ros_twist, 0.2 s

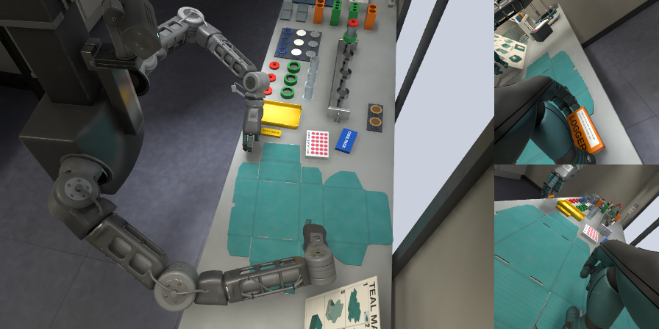R 622 -156 88, -1 17 -99, -3 99 17, 30, tips 16 16 107, 16 78 108, 6 44 74, -10 40 66. L 392 242 69, -1 0 -100, -1 100 0, 65, tips 15 -6 125, 23 -86 125, 6 -86 125, -10 -41 58. Base. Camera 530 -656 1178, -10 58 -81, 99 13 -2

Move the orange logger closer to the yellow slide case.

right_twist: {linear: {x: 0.000, y: 0.000, z: 0.000}, angular: {x: 0.00, y: 0.00, z: 0.00}}
right_gripper: {position: 0.030}
right_thumb: {thumb_x: 0.000, thumb_y: 0.000, thumb_z: 0.000}
right_index: {index_x: 0.000, index_y: 0.000, index_z: 0.000}
right_middle: {middle_x: 0.000, middle_y: 0.000, middle_z: 0.000}
right_ring: {ring_x: 0.000, ring_y: 0.000, ring_z: 0.000}
left_twist: {linear: {x: 0.025, y: 0.077, z: -0.005}, angular: {x: -0.01, y: -0.01, z: 0.17}}
left_gripper: {position: 0.050}
left_thumb: {thumb_x: 0.000, thumb_y: 0.000, thumb_z: 0.000}
left_index: {index_x: 0.000, index_y: 0.000, index_z: 0.000}
left_middle: {middle_x: 0.000, middle_y: 0.000, middle_z: 0.000}
left_ring: {ring_x: 0.000, ring_y: 0.000, ring_z: 0.000}
cmd_vel: {linear: {x: 0.000, y: 0.000}, angular: {z: 0.00}}
